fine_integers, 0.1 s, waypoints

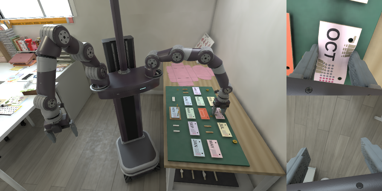R 341 -410 1034, 0 0 -100, 0 100 0, 94. L 334 590 831, 0 0 -100, 43 90 0, 55. Base. Camera 931 -165 1621, -77 23 -59, 33 94 -5
34129,-41023,103382,3,-31395,3,9400,33399,59045,83051,6909,30594,-59,5544,0,0,0

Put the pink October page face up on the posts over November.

34133,-41102,103351,2,-31406,-7,9400,33388,58918,83923,6837,30685,54,5526,47,0,-13
